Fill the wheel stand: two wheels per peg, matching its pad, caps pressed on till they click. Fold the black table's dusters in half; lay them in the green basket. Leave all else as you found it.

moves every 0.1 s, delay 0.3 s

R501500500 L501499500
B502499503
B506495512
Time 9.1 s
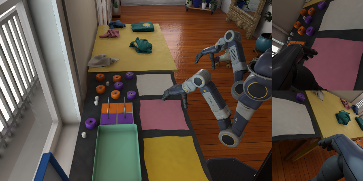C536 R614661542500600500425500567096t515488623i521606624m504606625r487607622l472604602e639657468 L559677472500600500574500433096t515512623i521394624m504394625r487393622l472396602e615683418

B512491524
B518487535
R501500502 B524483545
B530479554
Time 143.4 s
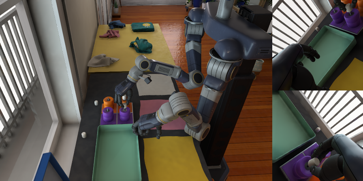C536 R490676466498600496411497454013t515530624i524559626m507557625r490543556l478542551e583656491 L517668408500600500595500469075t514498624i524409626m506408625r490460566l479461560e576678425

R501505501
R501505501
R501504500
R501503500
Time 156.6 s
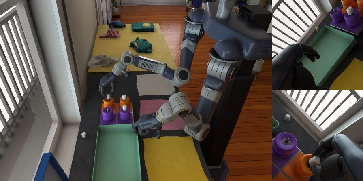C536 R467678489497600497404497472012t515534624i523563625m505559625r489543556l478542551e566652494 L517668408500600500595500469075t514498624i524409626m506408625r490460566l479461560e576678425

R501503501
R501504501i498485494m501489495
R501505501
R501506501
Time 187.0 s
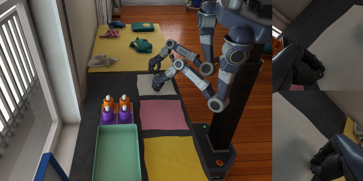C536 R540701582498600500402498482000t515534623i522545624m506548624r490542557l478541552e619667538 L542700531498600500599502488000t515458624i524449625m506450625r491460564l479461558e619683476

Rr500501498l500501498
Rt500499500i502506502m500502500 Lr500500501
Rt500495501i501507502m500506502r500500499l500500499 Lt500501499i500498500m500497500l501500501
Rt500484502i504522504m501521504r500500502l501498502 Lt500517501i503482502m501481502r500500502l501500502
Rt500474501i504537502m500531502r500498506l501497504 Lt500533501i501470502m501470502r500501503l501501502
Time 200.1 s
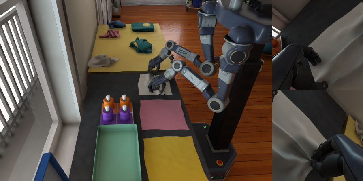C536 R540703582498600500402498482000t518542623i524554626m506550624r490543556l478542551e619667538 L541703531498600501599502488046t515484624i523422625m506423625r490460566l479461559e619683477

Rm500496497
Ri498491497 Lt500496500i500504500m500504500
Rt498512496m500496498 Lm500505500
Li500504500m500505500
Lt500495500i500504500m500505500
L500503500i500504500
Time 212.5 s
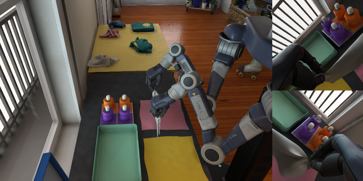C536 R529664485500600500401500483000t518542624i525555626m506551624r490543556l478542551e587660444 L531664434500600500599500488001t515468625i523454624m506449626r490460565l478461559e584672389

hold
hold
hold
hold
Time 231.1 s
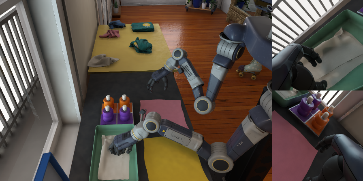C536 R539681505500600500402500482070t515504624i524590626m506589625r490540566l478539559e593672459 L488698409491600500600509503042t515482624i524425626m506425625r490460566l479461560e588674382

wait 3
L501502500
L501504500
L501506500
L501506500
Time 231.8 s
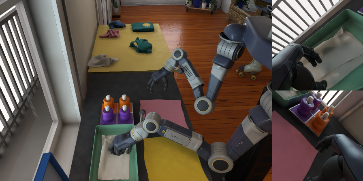C536 R539681505500600500402500482070t515504624i524590626m506589625r490540566l478539559e594672459 L488698409491600500600509503042t515482624i524425626m506425625r490460566l479461560e588674382

L502506500
L501505500
L501503500
hold
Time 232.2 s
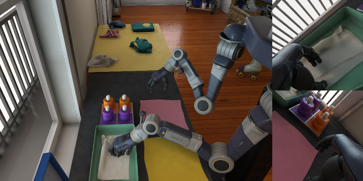C536 R539681505500600500402500482070t515504624i524590626m506589625r490540566l478539559e594672459 L488701409491600500600509503042t515482624i524425626m506425625r490460566l479461560e588675382

Lt501500500
hold
Lt501495500i500505500m500504500
Lt501490500m500510500
Li500506500m500505500
R500499500 Lt500496500i500506500m500505500
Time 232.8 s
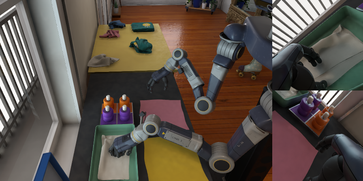C536 R539681505500600500402500482070t515504624i524590626m506589625r490540566l478539559e594672459 L488701409491600500600509503042t514482624i524425626m506425625r490460566l479461560e588675382

Li500503500m500501500
Lt501492498i499505499m500505499r500500499l500500499
Lt502479494i498510497m499511496r500500497l500500497
Lt503472490i498514496m499514495
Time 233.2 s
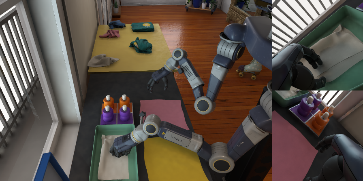C536 R538681505500600500402500482070t515504624i524590626m506589625r490540566l478539559e594672459 L488701409491600500600509503026t515474624i524432626m506432625r490460566l479461560e588675382

Lt502481493i499510497r500500497l501500497
Lt498516505i501493502m501492503r500500502l500500502
Lr500500502l500500502
hold
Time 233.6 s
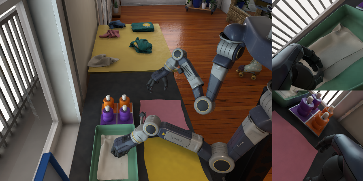C536 R538681505500600500402500482070t515504624i524590626m506589625r490540566l478539559e594672459 L488702409491600500600509503000t517452618i522443623m505445621r490460563l479461557e589675382

Lr500500502l500500501
Lt500505502m500499501
L501499500t500509501i500496500m500496500r500500501
L501499500t500517500i500489500m500490500
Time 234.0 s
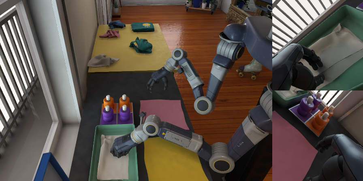C536 R538681505500600500402500482070t515504624i524590626m506589625r490540566l478539559e594672459 L488702409491600500600509503018t515468623i523436625m506435625r490460565l479461559e589675382

L501498500500500499500t500518499
L501498500t500515499
L500497500500500499500t500506500
L500496499500500499500t500497500
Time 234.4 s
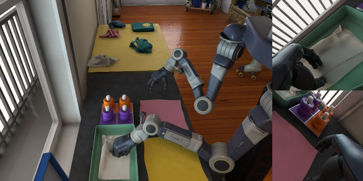C536 R538681505500600500402500482070t515504624i524590626m506589625r490540566l478539559e594672459 L488701409491600500600509503036t515479624i523428625m507428625r490460566l479461559e588675382

L500496499500500499500t500494501
L500496500500500498500t500494500
L500497500500500497500
L499498500500500497500t500498500
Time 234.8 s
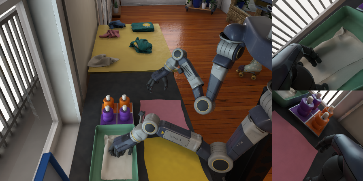C536 R538681505500600500402500482070t515504624i524590626m506589625r490540566l478539559e594672459 L488700409494600500600506503047t515487624i523424625m507425625r490460566l479461559e587674382

L498499500500500497500
hold
hold
hold
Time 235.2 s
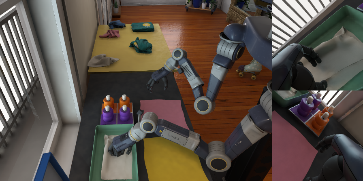C536 R538681505500600500402500482070t515504624i524590626m506589625r490540566l478539559e594672459 L487699409498600500600502503043t515482624i523424625m507425625r490460566l479461559e584672382

L501502500
L501504500
L501505500
L501505500
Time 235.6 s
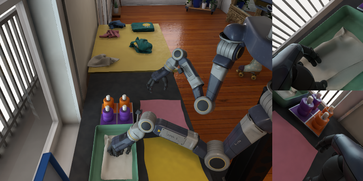C536 R538681505500600500402500482070t515504624i524590626m506589625r490540566l478539559e594672459 L487700409499600500600501503042t515482624i523424625m507425625r490460566l479461559e584672382

hold
hold
L502500499t500497500i500503500m500504500
L503500500t500489500i500511500m500510500
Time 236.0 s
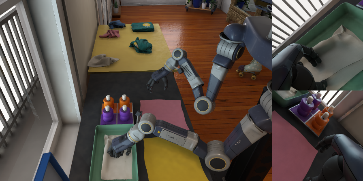C536 R538681505500600500402500482070t515504624i524590626m506589625r490540566l478539559e594672459 L487702409499600500600501503042t515482624i523424625m507425625r490460566l479461559e584672382

L504500500t501488498i500505500m500505499r500500499l500500499
L504500500t502475493i499511497m499511496r500500497l501500497
L504500500t504466487i498516495m499516494
L504500500t503473489m499514495r500500497
L504499500t501485494i499510498m500509498r500500497l501500498
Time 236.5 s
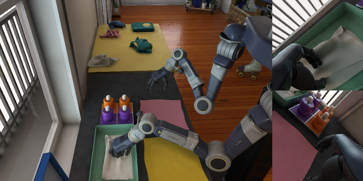C536 R538681505500600500402500482070t515504624i524590626m506589625r490540566l478539559e594672459 L488702409499600500600501503025t516472623i524431625m506432624r490460566l478461559e585673382

L504500500t501491497l501500498
Lt500496499i499507499m500504500r500500497l500500498
Lt499500501i500506499m500502500r500500497l500500498
Lt499503503i500505500m500501501l500500498
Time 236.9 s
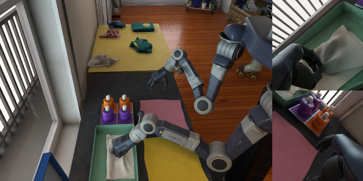C536 R538681505500600500402500482070t515504624i524590626m506589625r490540566l478539559e594672459 L489702409498600500600502503000t517453618i523439623m506443621r490460562l479461556e586674382

Lt498505503i500502500m500500501r500499497l500499498
Lt498506503
Lt498505502i500501500m500500501r499498499
Lt499504501m500499501r499498501l500499501
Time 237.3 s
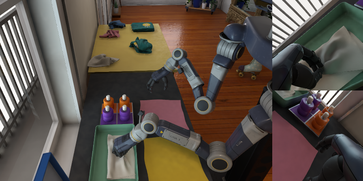C536 R538681505500600500402500482070t515504624i524590626m506589625r490540566l478539559e594672459 L489701409498600500600502503000t517455620i523441625m506443623r490460559l479461553e586674382

Lt499504501i501499501r500499502l500500502
Lr500500503l500500503
Lr500501503
Lt500502501r500501503l501501502
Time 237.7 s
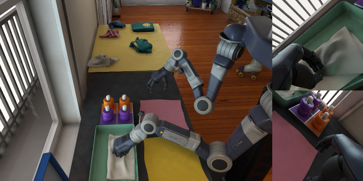C536 R538681505500600500402500482070t515504624i524590626m506589625r490540566l478539559e594672459 L489702409499600500600501503003t516460623i523442624m506443624r490458558l479459553e586674382

L501500500t500502501l501501502
Lt500502501m500499501r500500502
L501498500r500500502l500500502
L501496500500500499500
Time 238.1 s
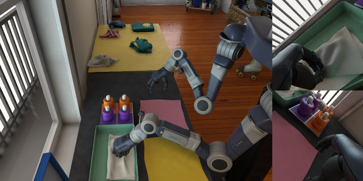C536 R538681505500600500402500482070t515504624i524590626m506589625r490540566l478539559e594672459 L489702409499600500600501503006t515463624i524442625m506442624r490459562l479461556e586674382

L502495500
L502495500t500504500i500497500m500497500r500500502l500500502
L503496500t500507500i500494500m500494500
L505497500
L506498500
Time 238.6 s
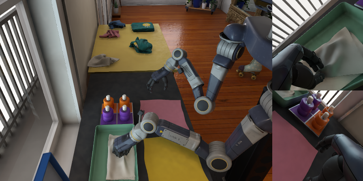C536 R538681505500600500402500482070t515504624i524590626m506589625r490540566l478539559e594672459 L490700409500600500600500503008t515464624i524441625m506441625r490459564l479461558e586673382

L506499500
L505499500
L505499500
L505499500
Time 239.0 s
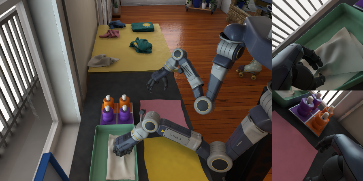C536 R538681505500600500402500482070t515504624i524590626m506589625r490540566l478539559e594672459 L492700409500600500600500503020t515471624i524435625m506435625r490459566l478461560e587674382

L505499500
L504499500
hold
hold
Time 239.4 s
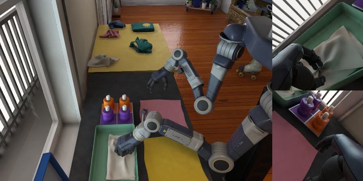C536 R538681505500600500402500482070t515504624i524590626m506589625r490540566l478539559e594672459 L493699409500600500600500503021t515471624i524435625m506435625r490459566l478461560e589675382

L501499500
L501494500
L500489500
L500487499
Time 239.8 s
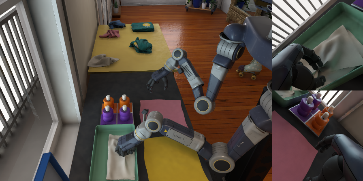C536 R538681505500600500402500482070t515504624i524590626m506589625r490540566l478539559e594672459 L494699409500600500600500503021t515471624i524435625m506435625r490459566l478461560e589675382

L500487498
L500488495
L500490492
L500490489
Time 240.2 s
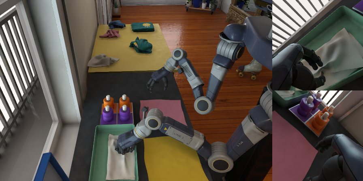C536 R538681505500600500402500482070t515504624i524590626m506589625r490540566l478539559e594672459 L494695409500600500600500503021t515471624i524435625m506435625r490459566l478461560e587674382

L501489486
L501489484
L501489484
L500490487
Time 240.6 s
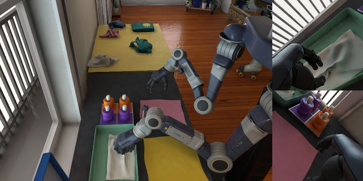C536 R538681505500600500402500482070t515504624i524590626m506589625r490540566l478539559e594672459 L493690404499600500600501503021t515471624i524435625m506435625r490459566l478461560e586673381

L500493490
L501496494
hold
hold
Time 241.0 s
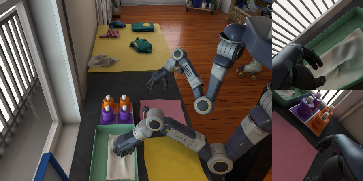C536 R538681505500600500402500482070t515504624i524590626m506589625r490540566l478539559e594672459 L493686398500600500600500503021t515471624i524435625m506435625r490459566l478461560e585673379

hold
L501500501500503500500t500509500i500491500m500491500
L501500502500505500500t500516500i500484500m500484500
L500501502500508500500i500486500
L500502502500511500500
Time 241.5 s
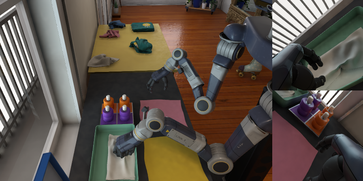C536 R538681505500600500402500482070t515504624i524590626m506589625r490540566l478539559e594672459 L493686398500600500600500503021t515471624i524435625m506435625r490459566l478461560e585673379

L501502502500512500500
L501501503500512500500
L501501503501512500500
L500501503501512500500
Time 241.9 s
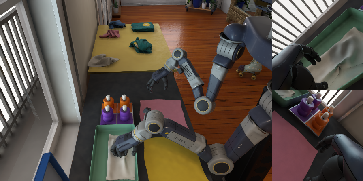C536 R538681505500600500402500482070t515504624i524590626m506589625r490540566l478539559e594672459 L493687399500600500599500489052t515486624i524420625m506419625r490459566l478461560e585673378

L500502503500512500500
L501502503500512500500
L501501503500512500500
L501501503500512500500
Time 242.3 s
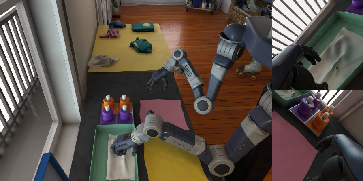C536 R538681505500600500402500482070t515504624i524590626m506589625r490540566l478539559e594672459 L493688400500600500596500471053t515487624i524420625m506419625r490459566l478461560e584672377

L501502503500512500500
L501502503500512500500
L500502503500513500500
L500501503500513500500
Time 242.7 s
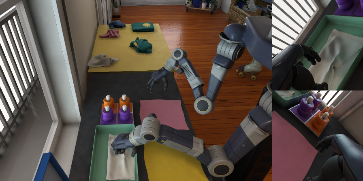C536 R538681505500600500402500482070t515504624i524590626m506589625r490540566l478539559e594672459 L493689401500600500588500453053t515487624i524420625m506419625r490459566l478461560e582671375

L500501503501512500500
L501502503501512500500
L501501502500512501500
L501501503500512501500
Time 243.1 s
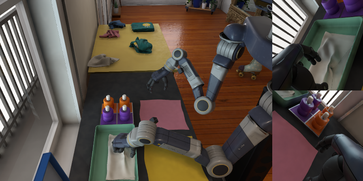C536 R538681505500600500402500482070t515504624i524590626m506589625r490540566l478539559e594672459 L493690403500600500578499437053t515487624i524420625m506419625r490459566l478461560e580669374

L501502503500512500500
L500501503500512500500
L500501503500512500500
L501502503500512500500
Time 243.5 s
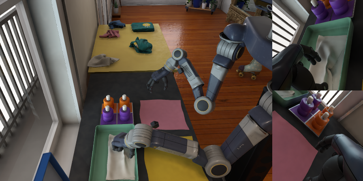C536 R538681505500600500402500482070t515504624i524590626m506589625r490540566l478539559e594672459 L493691404500600500565500424053t515487624i524420625m506419625r490459566l478461560e577667373

L501502503500512500500
L501501503500513500500
L501501503500512500500
L500502503500512500500
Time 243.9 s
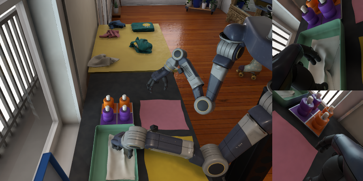C536 R538681505500600500402500482070t515504624i524590626m506589625r490540566l478539559e594672459 L492692405500600500549500413053t515487624i524420625m506419625r490459566l478461560e574664372

L500501503500512500500
L501501503500512500500
L501501503500510500500
L501501502501508500500
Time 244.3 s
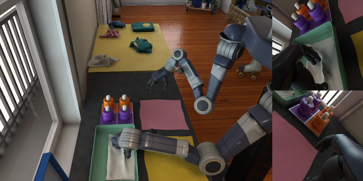C536 R538681505500600500402500482070t515504624i524590626m506589625r490540566l478539559e594672459 L492693406500600500532500405053t515487624i524420625m506419625r490459566l478461560e570660372

L501504501500506500500
L501507501500504500500
L501509501
L501509500
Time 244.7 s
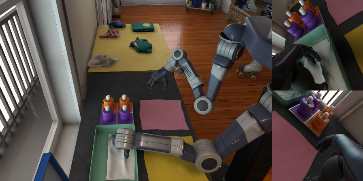C536 R538681505500600500402500482070t515504624i524590626m506589625r490540566l478539559e594672459 L492694407500600500518500402053t515487624i524420625m506419625r490459566l478461560e567658373

L501505500
L501501500
hold
hold
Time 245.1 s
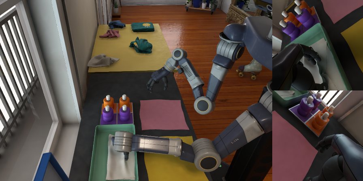C536 R538681505500600500402500482070t515504624i524590626m506589625r490540566l478539559e594672459 L492698408500600500515500401053t515487624i524420625m506419625r490459566l478461560e567658373

L501502500
L501505500
L501506500
L501505500
L501504501
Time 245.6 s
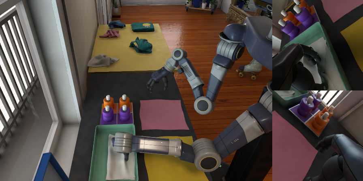C536 R538681505500600500402500482070t515504624i524590626m506589625r490540566l478539559e594672459 L492699408500600500515500401053t515487624i524420625m506419625r490459566l478461560e567658373

L501504501
L501503500
hold
hold
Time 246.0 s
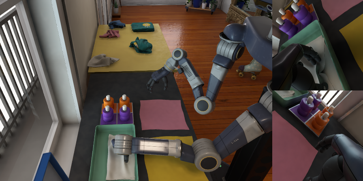C536 R538681505500600500402500482070t515504624i524590626m506589625r490540566l478539559e594672459 L492701408500600500515500401053t515487624i524420625m506419625r490459566l478461560e567658373

Lm501500500
L501501500
hold
L502501500
hold
Lt500500501
Lt500504501i500496501m500496501
L502501500t501514500i499486500m500486500
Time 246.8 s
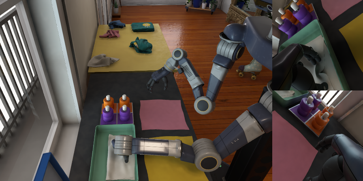C536 R538681505500600500402500482070t515504624i524590626m506589625r490540566l478539559e594672459 L492702408500600500515500401052t515487624i524420625m507419625r490459566l478461560e568658373

Lt501516500i499484500m499484500
L503502500t501515499i499485499m499485499
L504501501t500511499
Lt500504500m500497500
L503501501t500488501i501507501m500509500r500500499l501500499
L504501501t501472500i500515501m500516499r500500497l501500497
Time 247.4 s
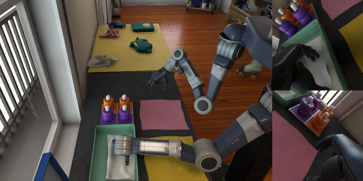C536 R538681505500600500402500482070t515504624i524590626m506589625r490540566l478539559e594672459 L492702408500600500515500401083t515501625i523402625m506404625r490459566l478461560e568659373

Lt502460497i500521501m500521498
L503501500t502469496i499516500m500515498r500500497l501500497
L503502500t502481495i500516498m500514499r500500497l501500498
Lt500495498i500514498m500512500l500500498
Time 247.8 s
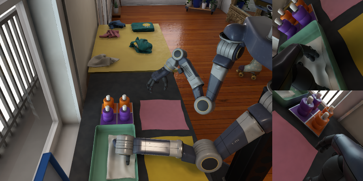C536 R539681505500600500402500482070t515504624i524590626m506589625r490540566l478539559e594672459 L493702408500600500515500401060t515488625i523411626m506414624r490459564l479461558e569660373

Lt499503501i500509499m500508501r500500497l500500498
Lt499506502i500504500l500500498
Lm500502501r500499497l500499498
Lt500504501
